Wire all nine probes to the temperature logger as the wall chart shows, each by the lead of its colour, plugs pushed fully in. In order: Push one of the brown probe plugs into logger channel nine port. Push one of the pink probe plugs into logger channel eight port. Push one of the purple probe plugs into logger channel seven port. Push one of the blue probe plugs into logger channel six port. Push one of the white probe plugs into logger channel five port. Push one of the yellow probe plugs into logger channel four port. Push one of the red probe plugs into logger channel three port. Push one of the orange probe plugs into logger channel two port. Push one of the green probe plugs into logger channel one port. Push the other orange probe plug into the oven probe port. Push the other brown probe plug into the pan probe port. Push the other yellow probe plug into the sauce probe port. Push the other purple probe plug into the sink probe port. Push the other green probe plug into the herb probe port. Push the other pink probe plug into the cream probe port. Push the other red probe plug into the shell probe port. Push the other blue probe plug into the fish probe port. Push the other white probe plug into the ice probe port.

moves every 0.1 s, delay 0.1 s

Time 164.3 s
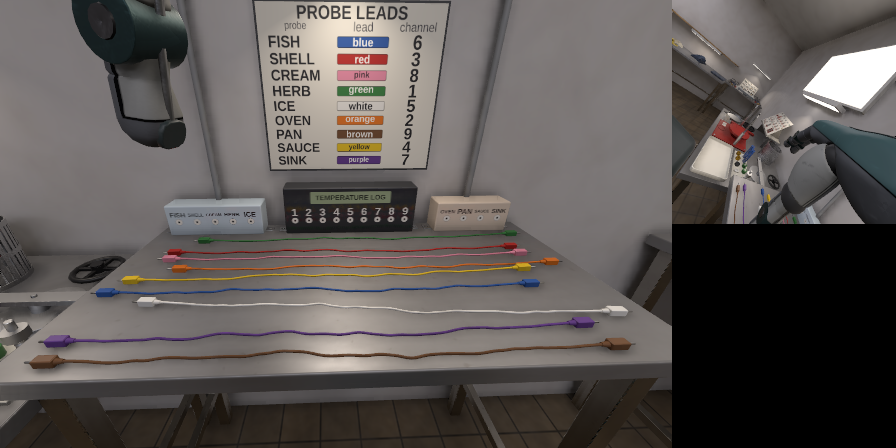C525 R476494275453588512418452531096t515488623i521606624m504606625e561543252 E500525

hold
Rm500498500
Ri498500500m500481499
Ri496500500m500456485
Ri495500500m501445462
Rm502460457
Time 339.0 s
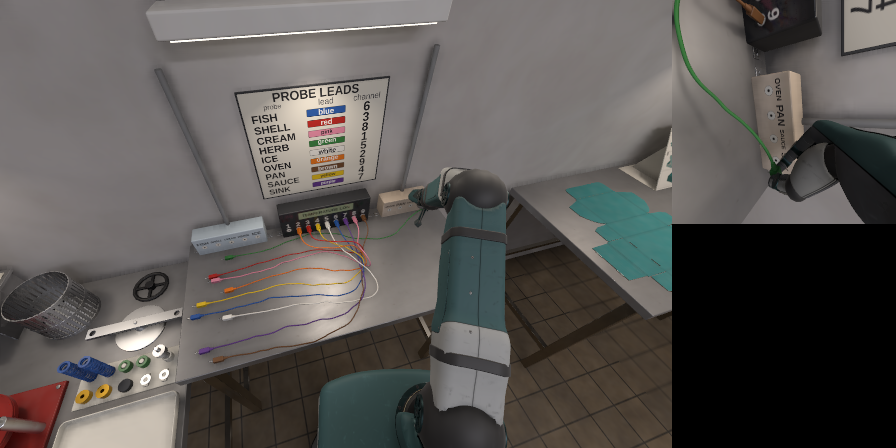C549 R584681435557578526449508585000t516536624i516558626m507544563e560578334 E500548

R463469483495489496500t504529487i507468484
R460472482496489496500t504532485i507466482
R458477482496488496500
R456482481496487495500t504532484
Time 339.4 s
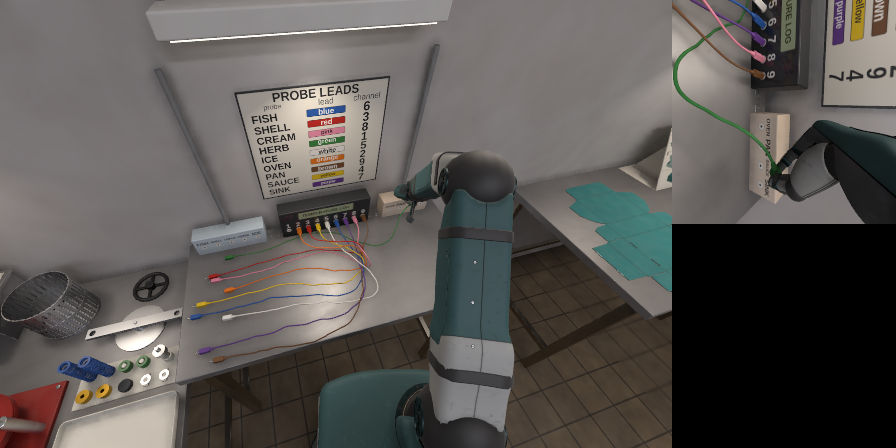C549 R568668427557576531436517575000t516537624i516558626m507545563e552564326 E500548

R454488481496487495500
R452492481496487496500
R452496481496486496500
R452499481496485495500
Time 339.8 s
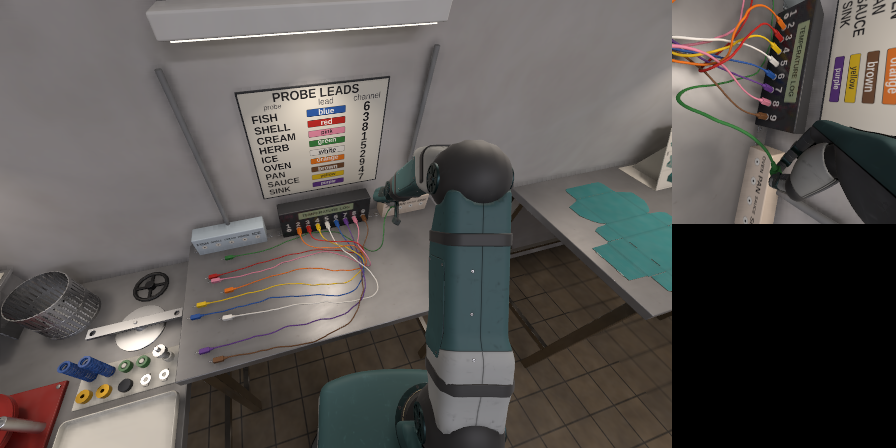C549 R548662418555574539424526560000t516537624i516558626m507545563e544556319 E500548

R451502482497485495500
R451504482497486496500
R451504481497486496500
R452504481498485496500t504528487i506468484
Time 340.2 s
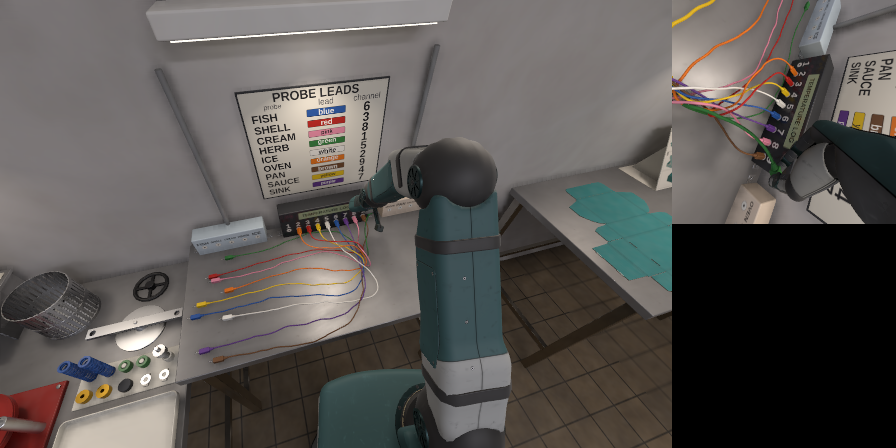C549 R527664410551572547415534540000t516537624i516558626m507545563e537553315 E500548

R452505481498485496500t504525489i506471486
R451505481498485496500i505472487
R451505480498484495500t503522491i504475489
R451506480498484495500t503523491i505474489
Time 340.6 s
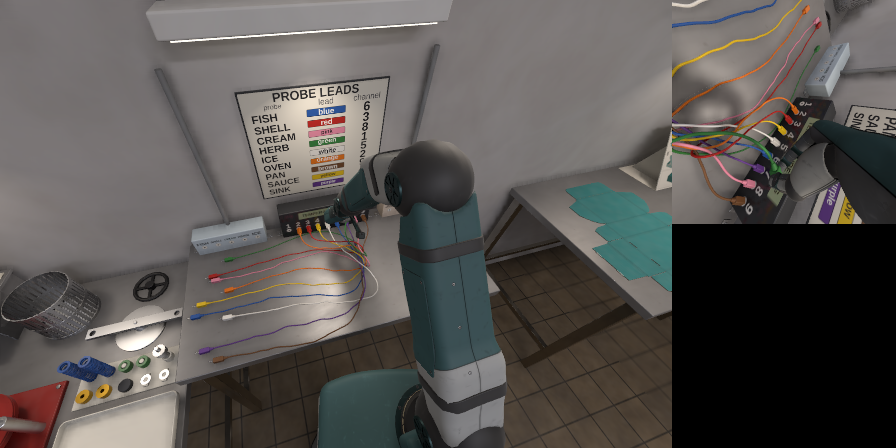C549 R506665402544570557411541519000t516537624i516558626m507545563e529552312 E500548

R452509482498485496500t502520492i503477490
R452512484498485496500t503523490i504474488
R454518487499485495500t504526488i505471486
R456524489499486495500t505529487i505468484
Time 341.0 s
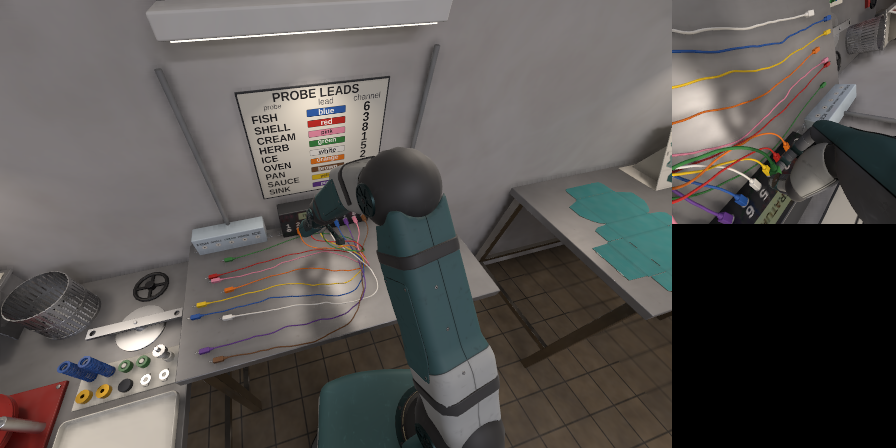C549 R486670395535568564412548496000t516536624i516558626m507545563e520554311 E500548

R458530492499487496500t505532484i507466482
R461533495500488496500
R465533500500489496500
R469529506500491497500
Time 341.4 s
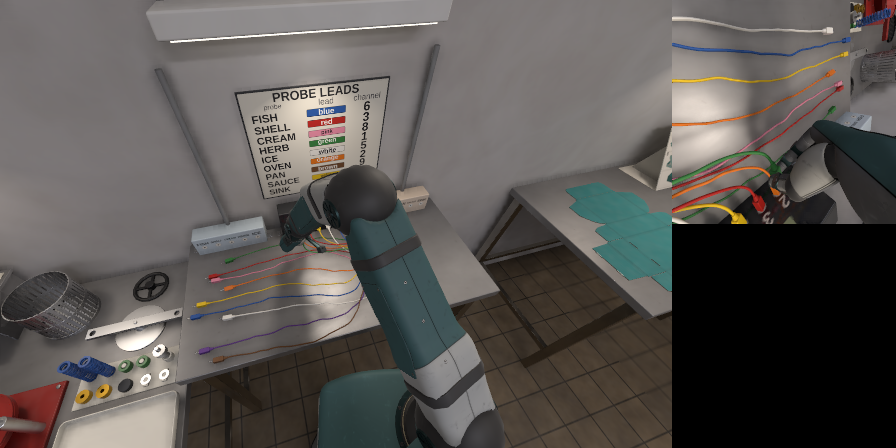C549 R468683393526567570418554479000t516537624i516558626m507545563e510563315 E500548

R477521514500495498500
R485512519
R491507518500501500500
R494504514
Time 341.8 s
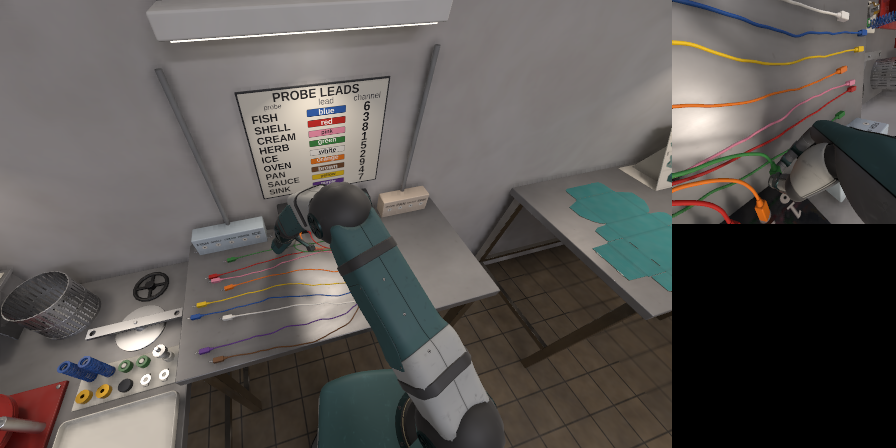C549 R460692399524566571421556474000t516537624i516558626m507545563e503575321 E500548

R497501507
Rt504529487i506468484
Rt504526489i506471486
R500500500t503519493i504478491m500501499
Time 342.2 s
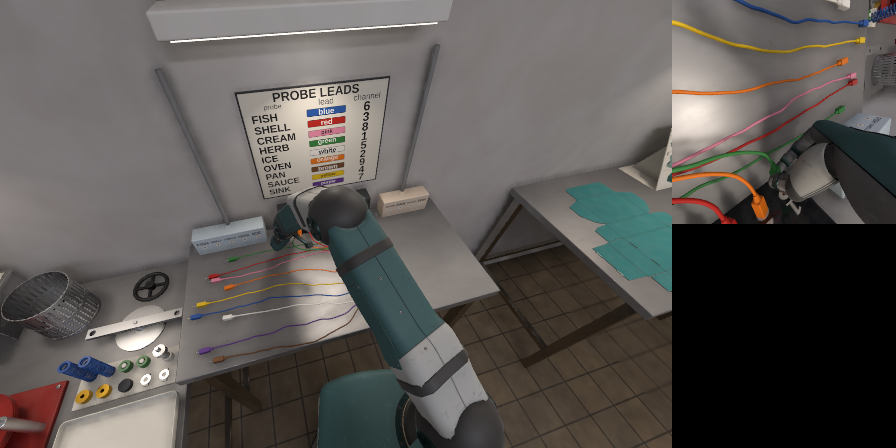C549 R458692402524566571421556474000t516537624i516558626m507545563e502578323 E500548

Rt502515495i503482494
hold
hold
hold
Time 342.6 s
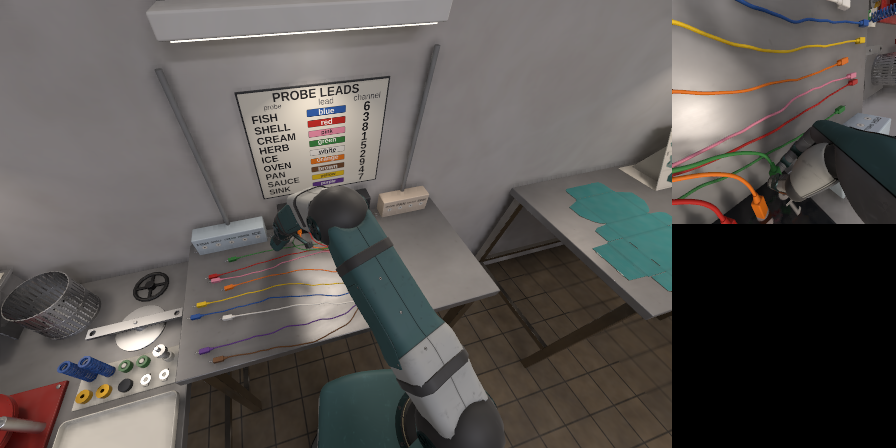C549 R458692402524566571421556474001t516535624i516558627m507546562e502578323 E500548

hold
R499499501499501500500
R498498502499502501500
R498498502499502501500
R498498502499502501500
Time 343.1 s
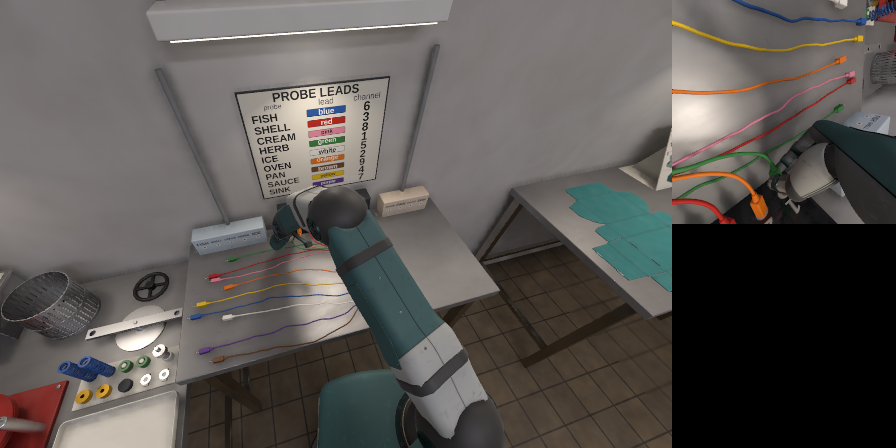C549 R458692403525567570421555475001t516535624i516557627m507546562e502578323 E500548

R498499504
R499499505
R499500505
R499500505
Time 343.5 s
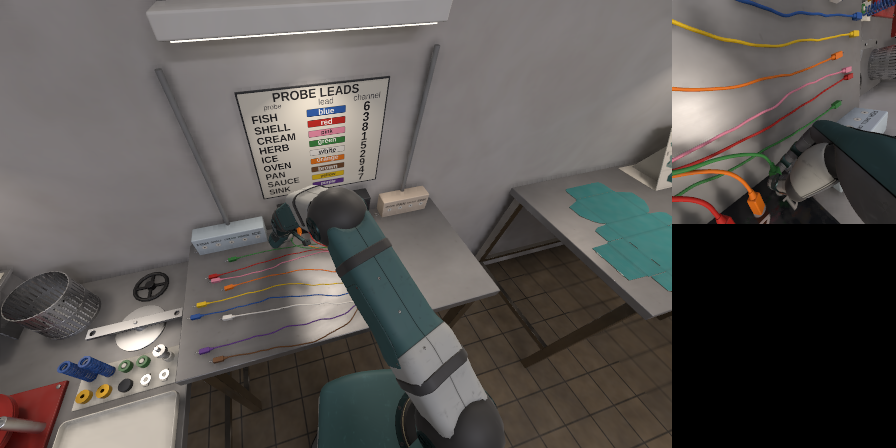C549 R457691404526568569420555476001t516535624i516557627m507546562e502579323 E500548

R499500505500500500500
R499499505t503519493i503481492m500499501
Rt503522491i504478490
Rt503525490i505475489
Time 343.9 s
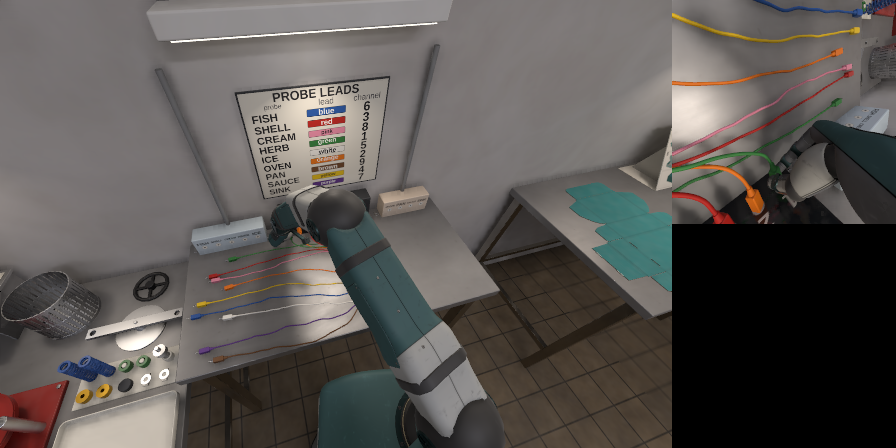C549 R457692406526568569420555476001t516535624i516557627m507546562e502581324 E500548

R500500503t503528488i505473487
Rt503531486i506470485
Rt504534483i507467482
R500499504500500500500
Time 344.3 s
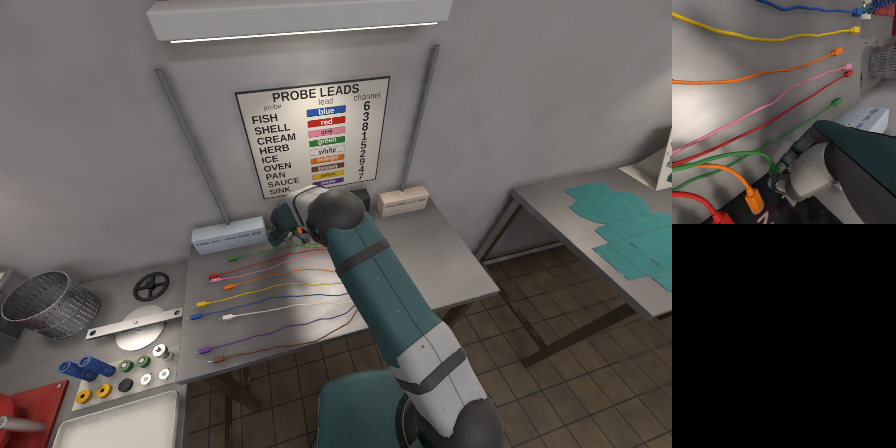C549 R456692406526568569420555476000t517536624i516557626m507545563e502581324 E500548

R501499507t504533484
R501499508
R501498508501500500500
R501498509
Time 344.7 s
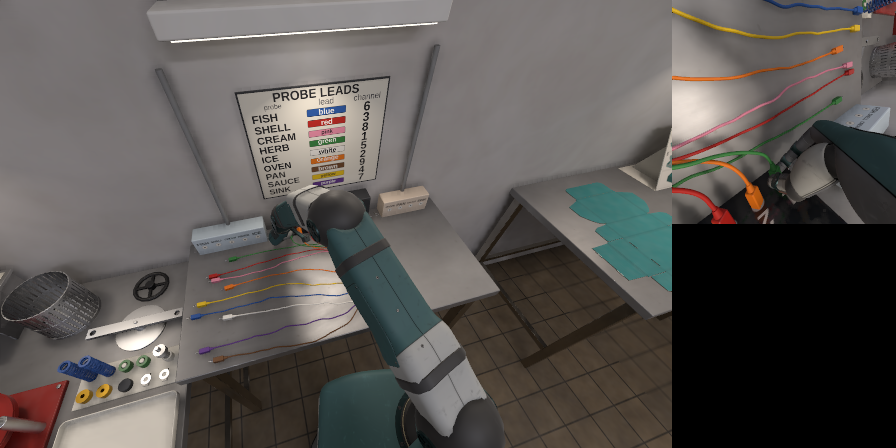C549 R457691407527568568420555476000t517536624i516557626m507545563e502582325 E500548

R500498511
R500498512
R501499511
hold
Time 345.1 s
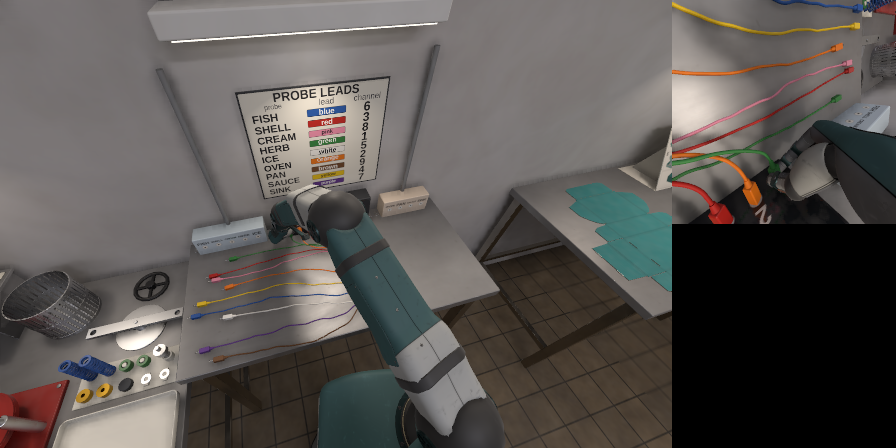C549 R456691409527568568421556476000t519537624i516558626m507545563e502583325 E500548

Rt501531484i507465481
hold
hold
hold
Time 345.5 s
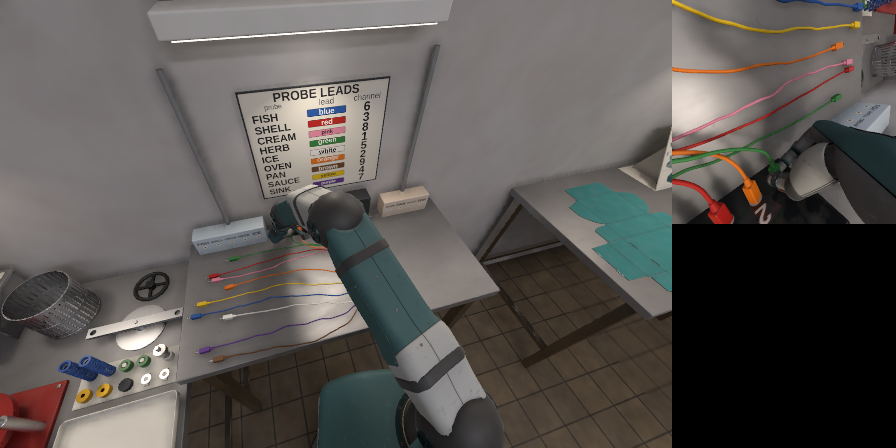C549 R456691409527568568421556476000t519538624i516559626m507545563e502583326 E500548

R501499504t500516494i503480493
R501500501501500500500t500499500i500499500
R501500501t500498500i500502500
R501500501500500500500t500496500i500503499
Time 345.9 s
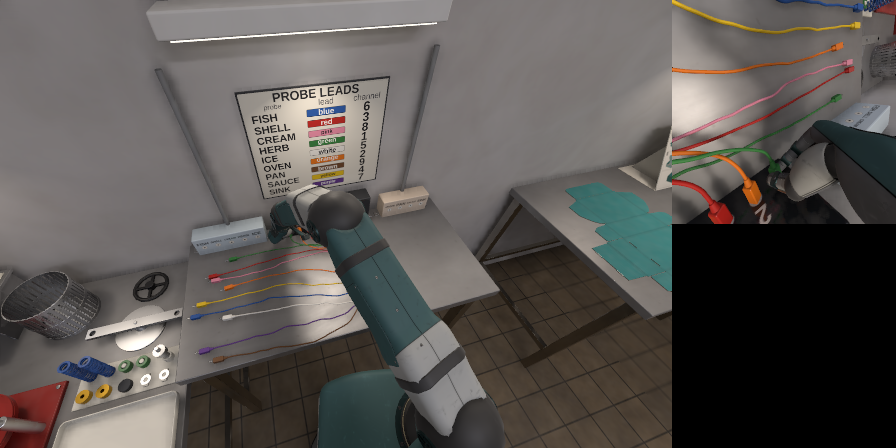C549 R456691409526568569421556476001t519536624i516560627m507545563e502583325 E500548

R500500501t499492500i499507499m500500502
Rt498493500i499506498m500497504
Rt497496500i499503499m500500505
R500498498t498497501i500501500m500500504
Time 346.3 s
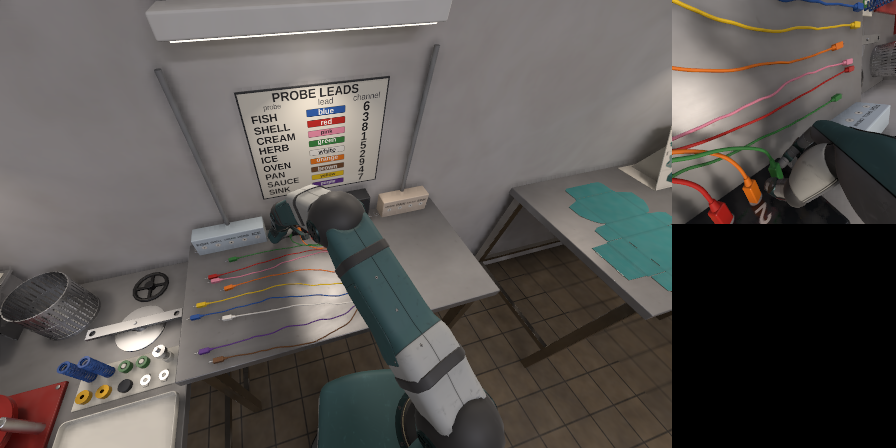C549 R456691409526568569421556476011t518529624i515567625m507543566e501583325 E500548

R498492492500501501500t498498500m500502505
R497485487500502502500m500500506
R498483487499507504500t499499500
R500484489497512507500
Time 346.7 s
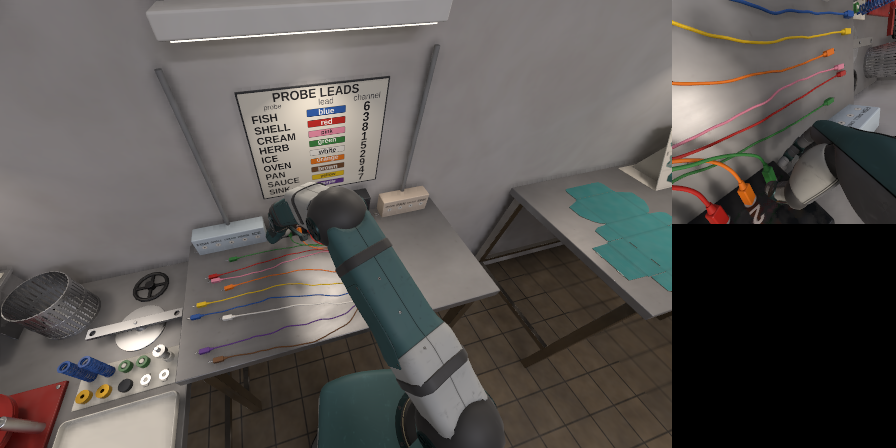C549 R455687405526569568419553478013t515527624i515567626m507544572e502579323 E500548

R502485491497514508500m499500501
R503484491497515508500
R503484491496515509500m500500501
R502485492497515509500
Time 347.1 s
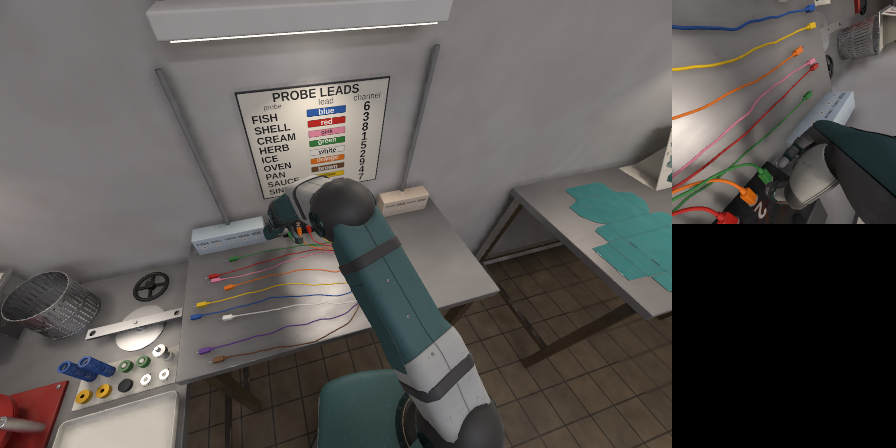C549 R456680400531575558409542494014t515526624i515567626m506544574e504572319 E500548

R501486492497515509500
R501487491496515509500
R499489490496515509500
R497491490496515510500
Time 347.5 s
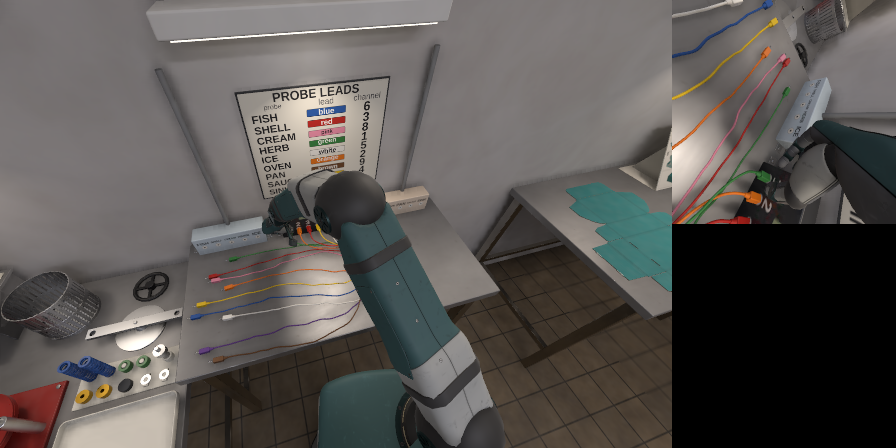C549 R457674396532583546405529514014t515526624i515567626m507544574e506566316 E500548

R496493490496514510500
R494495490496514510500
R492498489496514510500
R490499489495514511500
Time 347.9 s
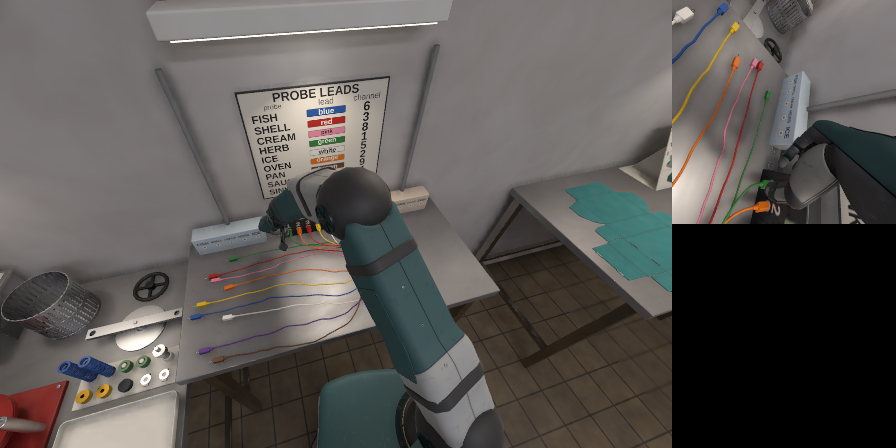C549 R454672391527590534407516533014t515526624i515567626m507544574e507562313 E500548

R489502489495514511500
R488503489495513511500
R487504488495513511500
R486505488495513511500
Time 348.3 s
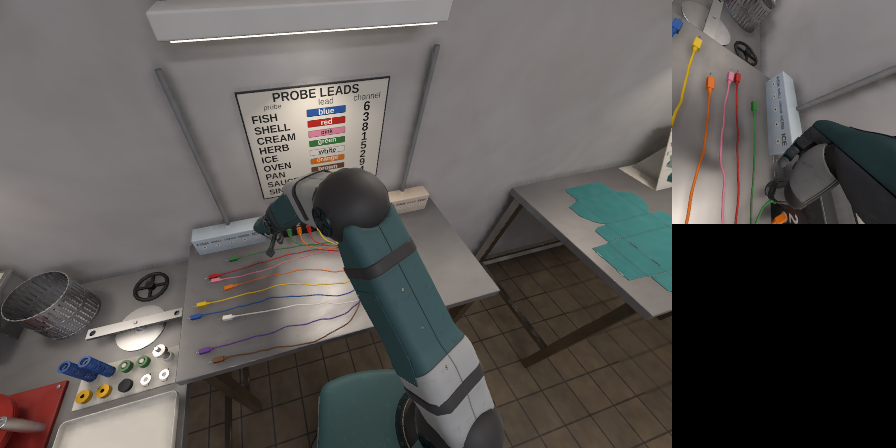C549 R449673386518596522414504551014t515526624i515567626m507544574e506561311 E500548

R487505488495513511500
R487505488494513511500
R486505488494512511500
R487505488494512512500
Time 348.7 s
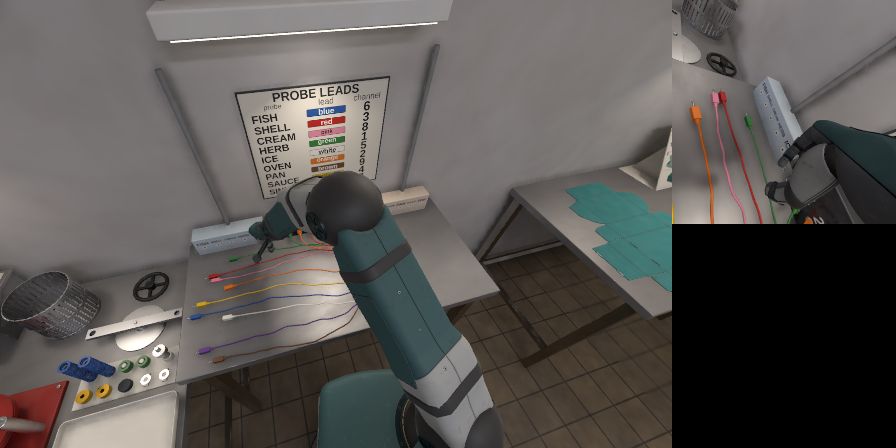C549 R443675380505599511426496567014t515526624i515567626m507544574e504561310 E500548

R488505488494513512500
R488506488494512512500
R487507488494512512500
R488507488493512512500
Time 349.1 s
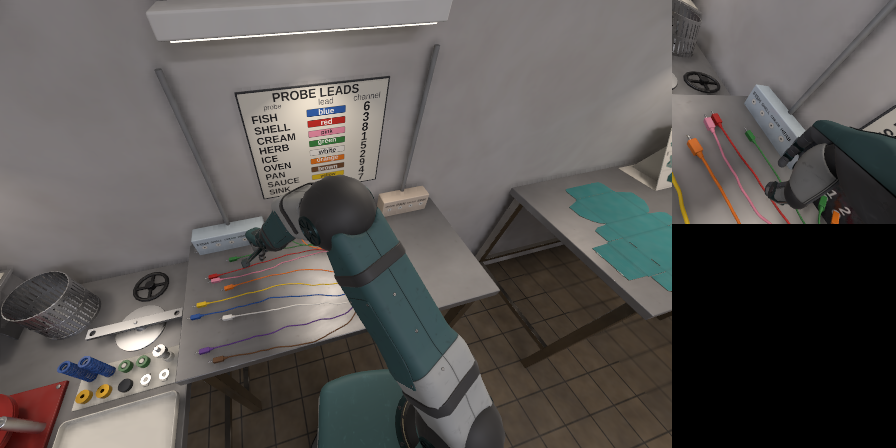C549 R437678375488599502442491581014t515526624i515567626m507544574e502562309 E500548

R488507489493511511500
R488509489493511511500
R489510489493512512500
R490510489493512512500
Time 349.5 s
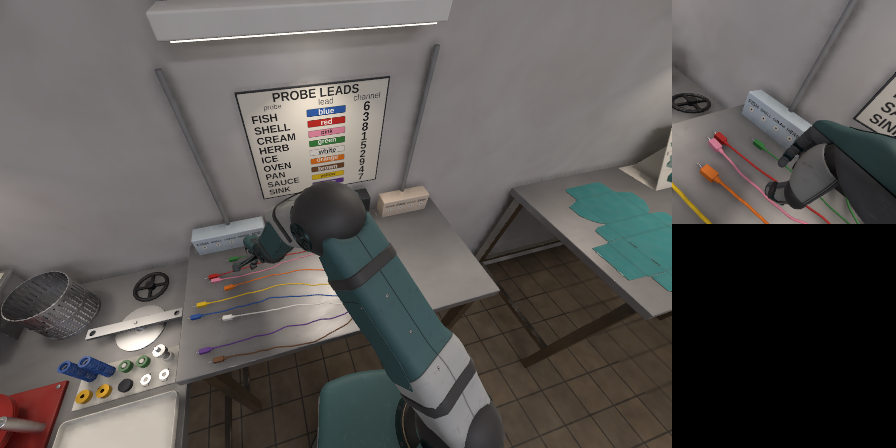C549 R431681369470595495459492591014t515526624i515567626m507544574e499564309 E500548

R490511489493510511500
R490511490493509510500
R491510491494508509500
R492509492495506507500
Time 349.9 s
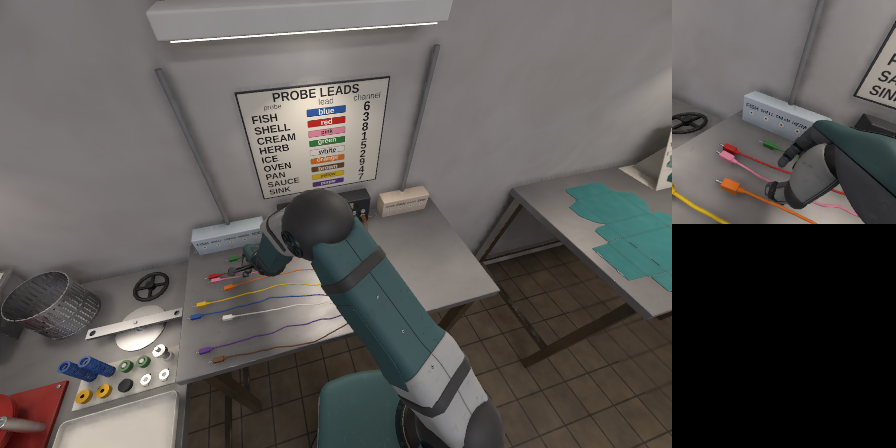C549 R426686365454589491474497597014t515526624i515567626m507544574e495568309 E500548

R492508492498502504500
R493507493
R496504496500499500500
hold
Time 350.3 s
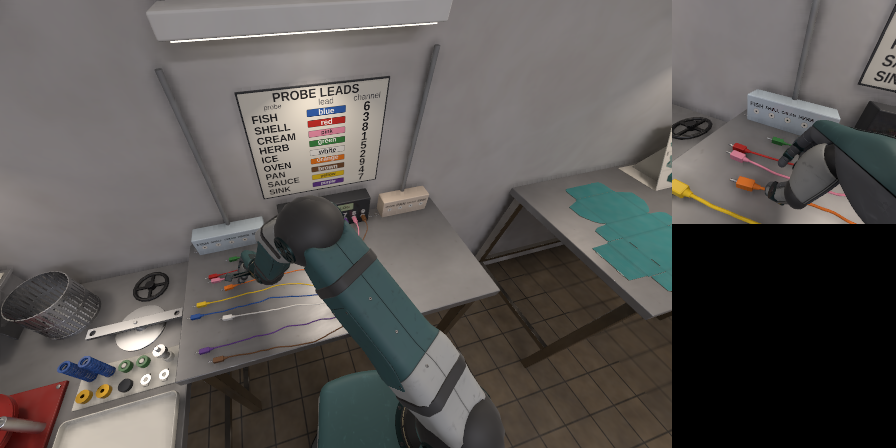C549 R423689362450586489477498597014t515526624i515567626m507544574e493571309 E500548

hold
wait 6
R492508497500499500500
R485516494500497500500
R482520493500497500500
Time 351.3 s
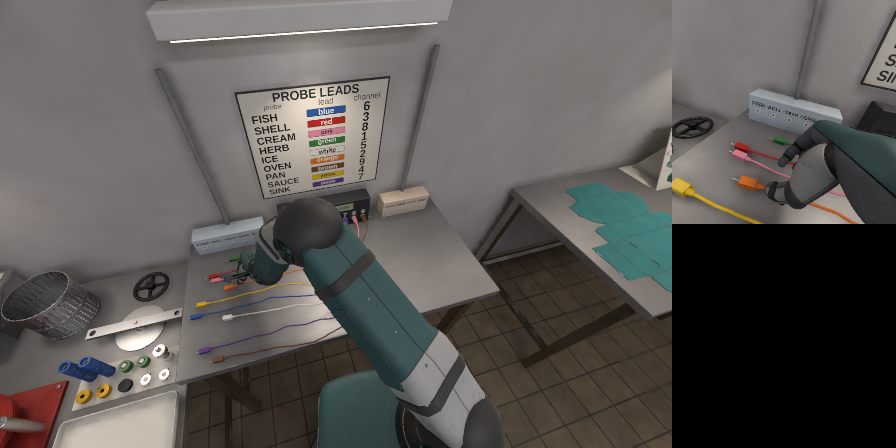C549 R421690361450586489476499597014t515526624i515567626m507544574e491572309 E500548

R484519494500497500500
R488516495500498500500
R491512496500498500500
R495506498
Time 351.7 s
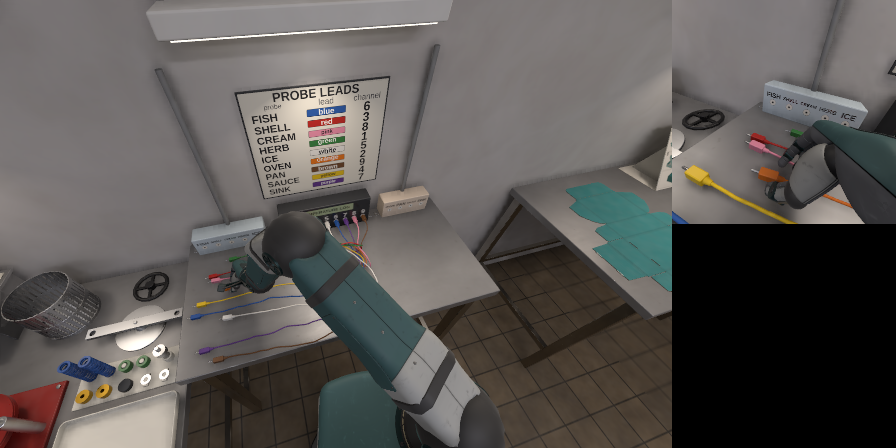C549 R414699358451586487472499596014t515526624i515567626m507544574e486580309 E500548

R499503499
Rt499504500i500494500
hold
Ri500494499
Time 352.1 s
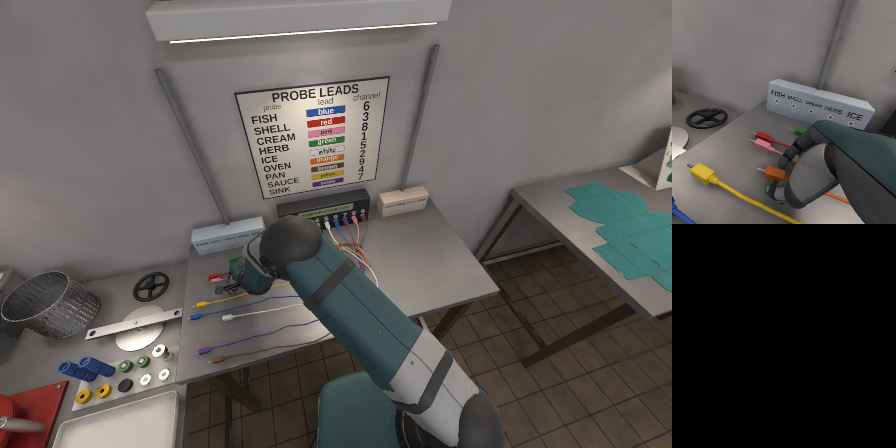C549 R413700358451586486471499596012t516528624i515566626m507544574e485581309 E500548

Rt499504500i501493500
R501503501t499504500
Rt499505500i501495500
Rt499505500i501493500
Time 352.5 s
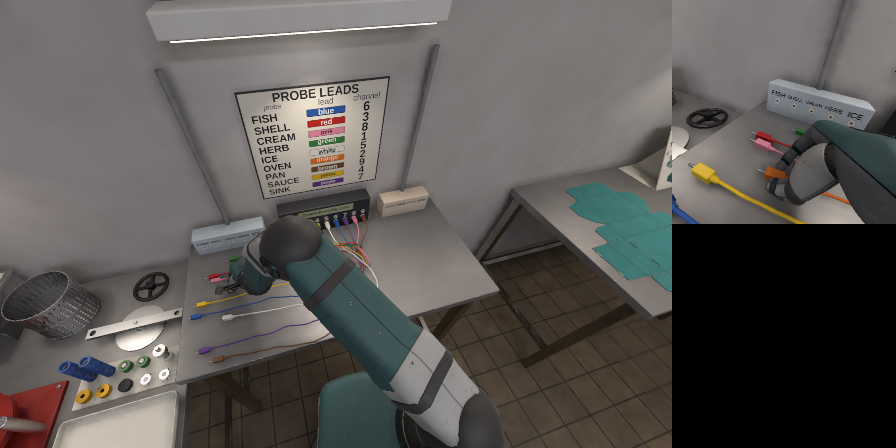C549 R412700358451586486471499596005t517531625i516558626m506544574e485581309 E500548

Rt499507498i501492497
Rt500519493i503480491m500500497
Rt502531486i506471484
Rt502534484i506470483m500500497
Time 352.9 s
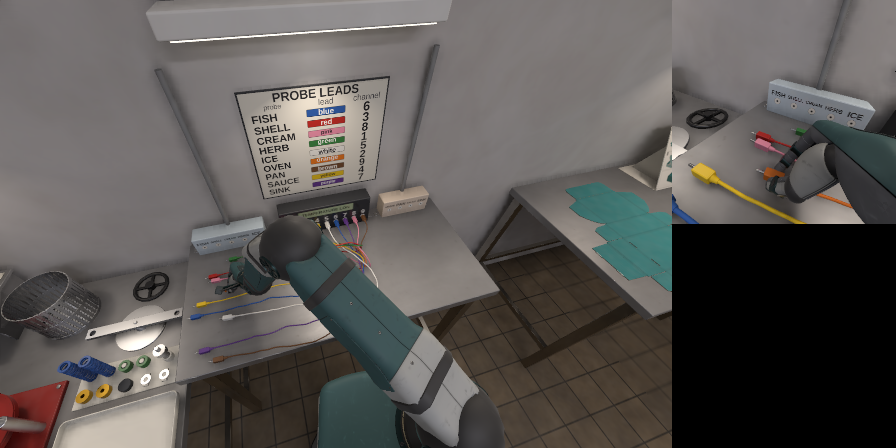C549 R412700357451586486471499596002t517532625i516555625m507544574e485581309 E500548

Ri506470483m500500497
Rm500500497
Ri506469483m500500497
Rm500500497
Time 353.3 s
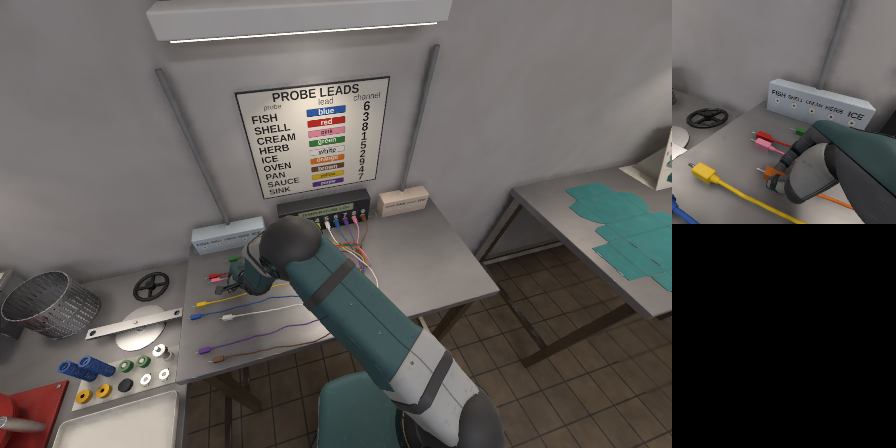C549 R412700357451586486471499596001t517533624i517555625m507544569e485581309 E500548

R501497501
R502487501t502532485m500500497
R507476503499502500500t502529487i506471484m500500497
R516470507498504500500t501522492i504477490m500500497
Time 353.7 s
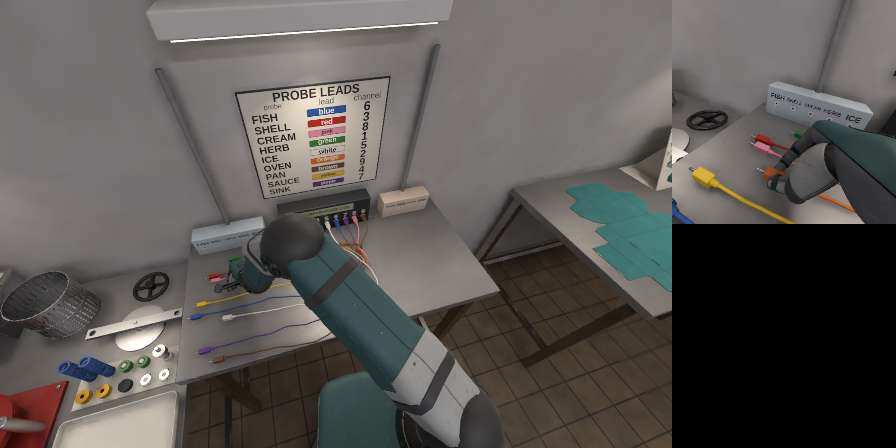C549 R413696358451586486471499596001t516534624i516555626m507544566e486579308 E500548

R525468510497507500500t500515495i503485494m500500497
R532468513495509501500m500501498
R537468515495511501500t501518494i503481492
R539468515495511500500t502522492i503477490
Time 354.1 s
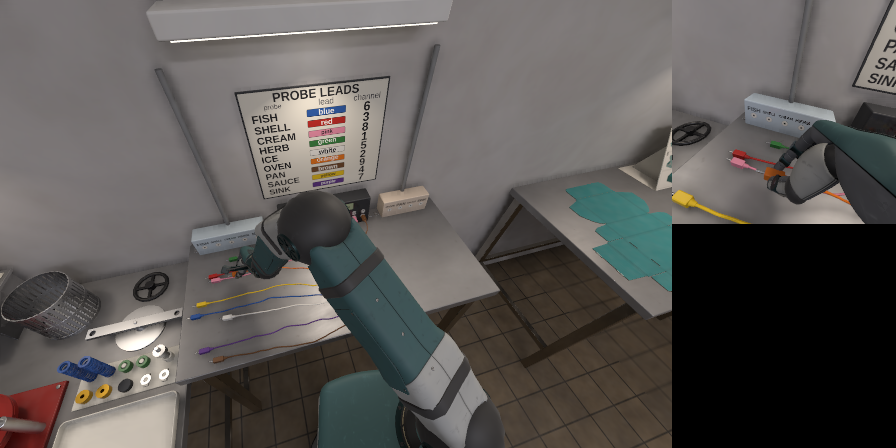C549 R423684362449585487481503598001t516533624i518556626m507544562e495567307 E500548

R540469515495511500500t503525490i502474487
R541471516495512500500t504528488i503472485
R544475517494513501500t505531486i506469483
R546480518494514501500t506532485i506468482
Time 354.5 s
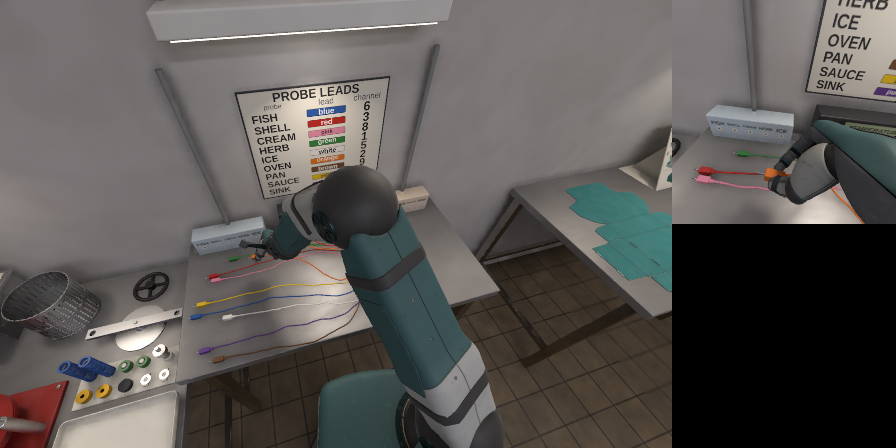C549 R442669370445583491501512599001t515534624i517555626m507545562e507555304 E500548

R547484519495514501500
R549488520495514501500
R550493519495515501500
R550497520495515501500
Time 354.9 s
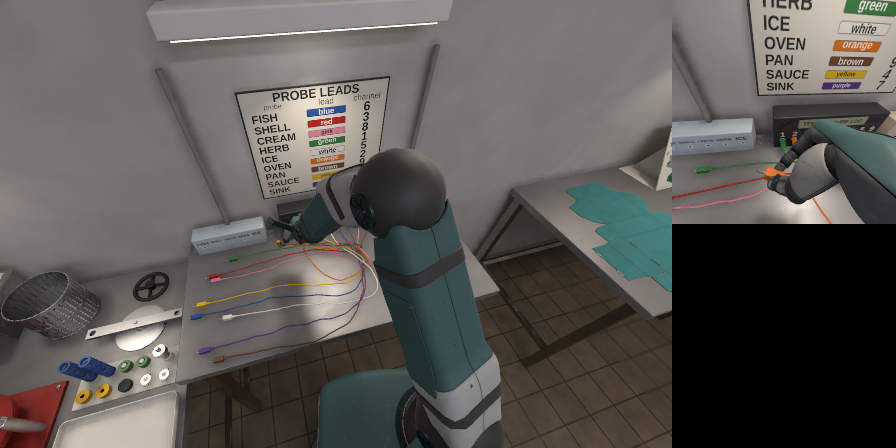C549 R462662378442581496522520596001t516534624i516555626m507545562e518549303 E500548

R551500520495515501500
R551502520496515501500
R551503519496515502500
R551504519496516502500
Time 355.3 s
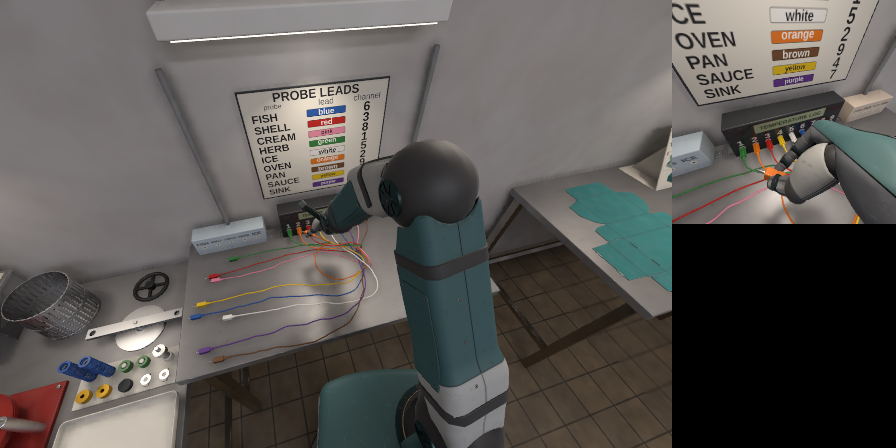C549 R483662386440580504542527587001t516534624i516555626m507545562e526547304 E500548

R552505519496516502500
R552505519496515502500
R551504519496515502500
R551504519496515502500
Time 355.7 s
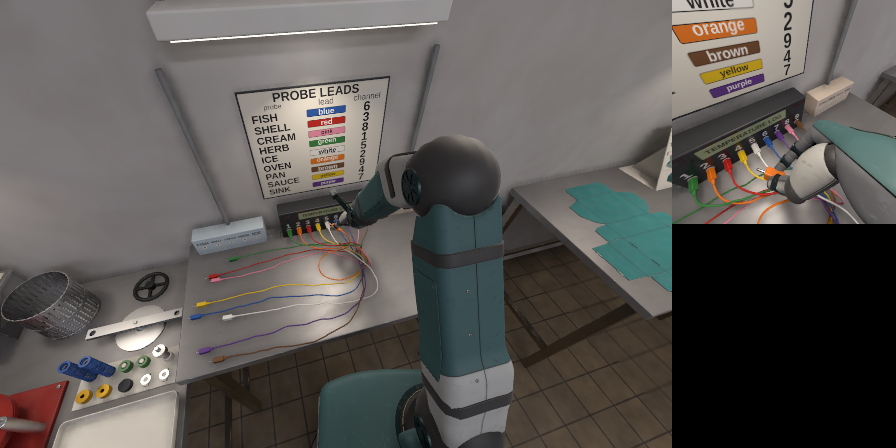C549 R505664395439578513560534572001t516534624i516555626m507545562e533548308 E500548

R552504519497515502500
R552505519497515502500
R551507518497515502500
R550510518497515503500
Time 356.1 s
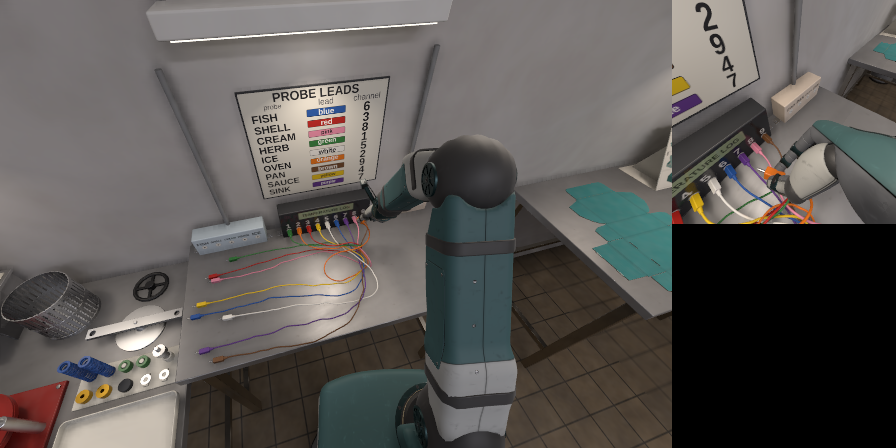C549 R526666404440577523573540555001t517534624i516555626m507545562e540550313 E500548

R548515518497514503500
R546521517497513503500
R544527515497513503500
R541531513497512503500
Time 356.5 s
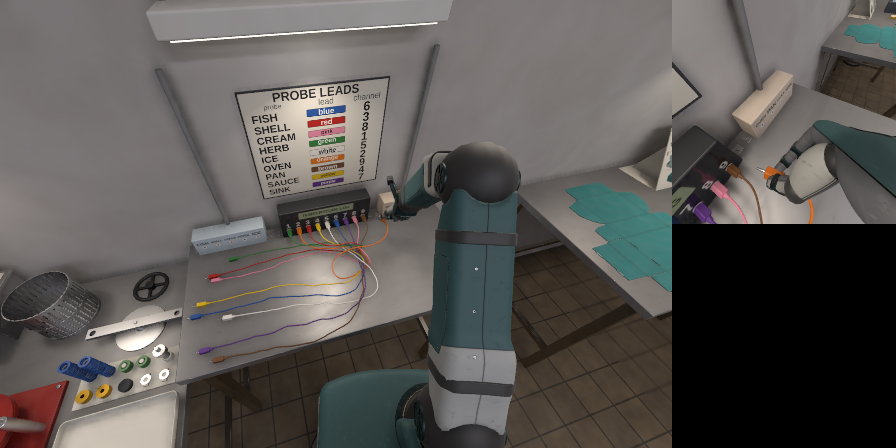C549 R546674412443576531581546536001t517534624i516555626m507545562e548557320 E500548

R537533514498511502500
R532532517498509502500
R522526521498506502500
R509517524
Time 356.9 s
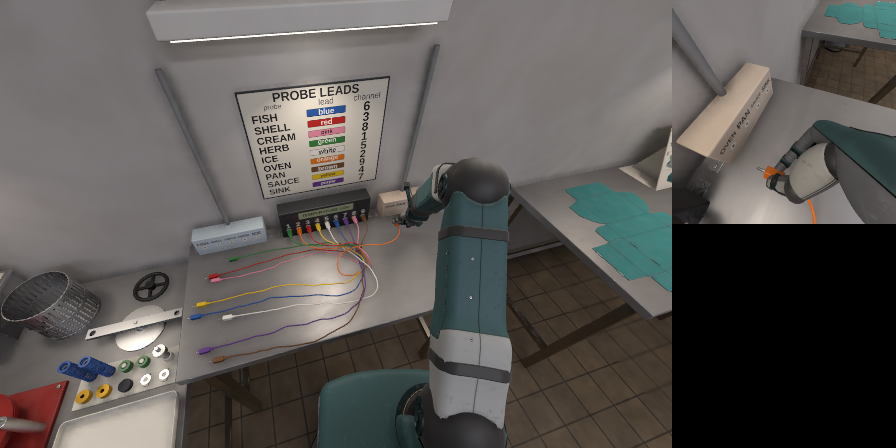C549 R560688419445575536583551521001t518534624i516555626m507545562e555569330 E500548

R501510523
R498506518
R498503512
Rt502529487i506471485
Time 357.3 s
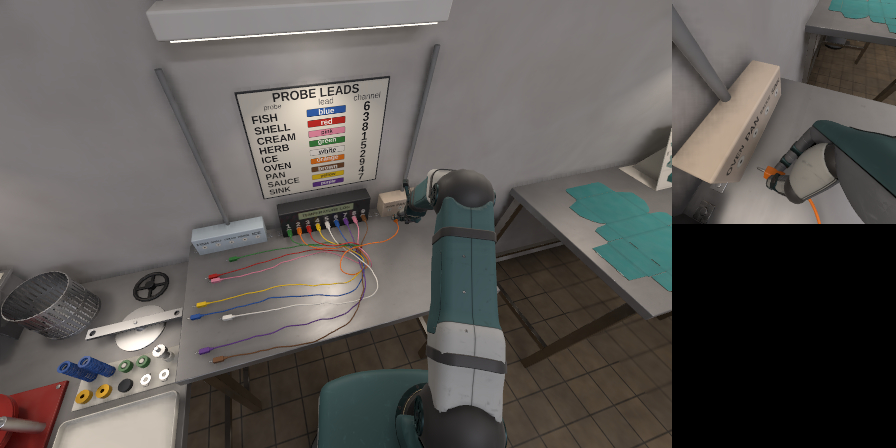C549 R560692428445575537583551520001t518534624i516555626m507545562e556579335 E500548

Rt501526489i505474487
Rt500519493i503481492
Rt500515495i503485494
Ri499484493
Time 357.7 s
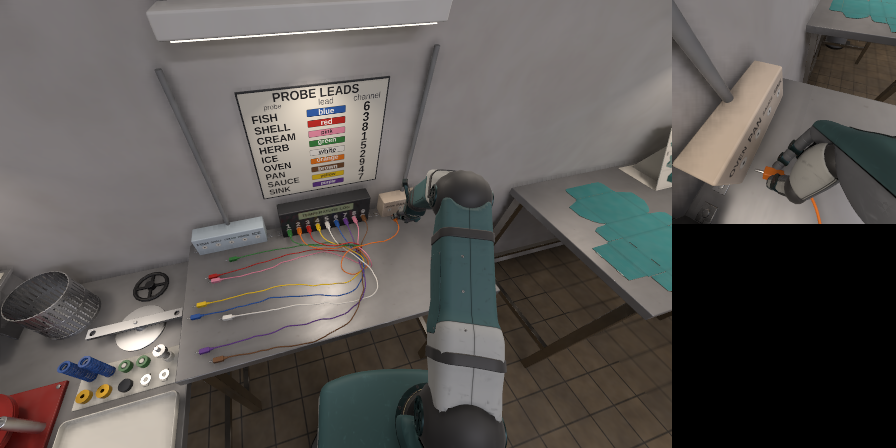C549 R560692429445575537583551521001t516534624i524555626m507545562e555580336 E500548

Rt504514496i494484493
hold
Rt505516495i502484494
hold
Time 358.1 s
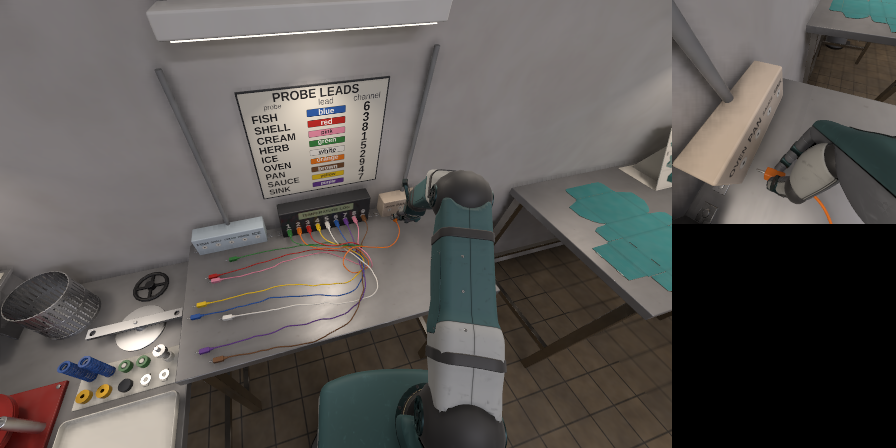C549 R560692429445575537583551521002t516533625i516555626m507545562e555580336 E500548

hold
hold
hold
R499500504500499500500
